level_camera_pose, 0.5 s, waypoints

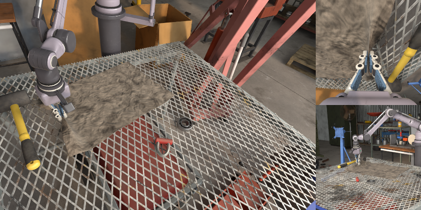R -270 516 411, -9 99 8, -70 -1 -71, 3. Camera 553, 10 72 69, 99 -13 0
R433629353491599508430499429003

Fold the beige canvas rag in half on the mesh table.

R445607365491599508431500428005
